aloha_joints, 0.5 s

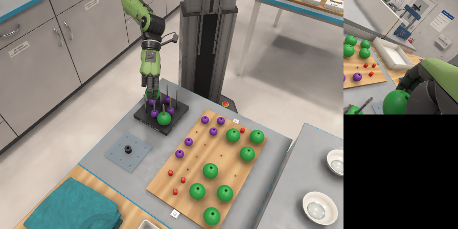R joints -22 36 125 -52 34, 422 -312 162, 28 -14 -95, 95 -10 29, 44, tips 15 17 124, 24 76 126, 6 75 125, -10 42 56. Torso joints 844. Base. Camera 1062 -321 843, -61 7 -79, 12 99 0
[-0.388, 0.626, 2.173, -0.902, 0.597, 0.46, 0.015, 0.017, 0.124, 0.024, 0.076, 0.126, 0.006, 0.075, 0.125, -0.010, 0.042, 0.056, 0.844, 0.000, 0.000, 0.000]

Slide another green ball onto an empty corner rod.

[-0.566, 0.895, 2.162, -0.749, 0.881, 0.31, 0.016, 0.034, 0.121, 0.023, 0.067, 0.124, 0.006, 0.067, 0.123, -0.010, 0.042, 0.056, 0.844, 0.000, 0.000, 0.000]
